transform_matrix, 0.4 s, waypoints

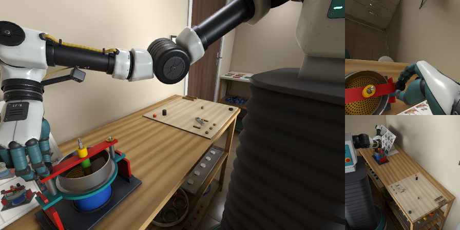R 565 -338 180, 0 -1 -100, 36 93 0, 23, tips 15 28 124, 24 65 125, 6 66 125, -10 40 64, -21 39 58. Base. Camera 535 42 425, -59 -69 -41, -76 65 2
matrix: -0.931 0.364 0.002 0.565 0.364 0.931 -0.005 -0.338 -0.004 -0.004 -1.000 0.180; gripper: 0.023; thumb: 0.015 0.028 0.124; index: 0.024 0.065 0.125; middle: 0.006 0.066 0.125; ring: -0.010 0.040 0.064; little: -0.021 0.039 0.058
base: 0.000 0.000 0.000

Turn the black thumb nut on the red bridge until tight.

matrix: -0.803 0.597 -0.002 0.565 0.597 0.803 -0.003 -0.338 0.000 -0.004 -1.000 0.180; gripper: 0.007; thumb: 0.016 0.042 0.120; index: 0.022 0.059 0.123; middle: 0.006 0.059 0.122; ring: -0.010 0.040 0.060; little: -0.020 0.039 0.054
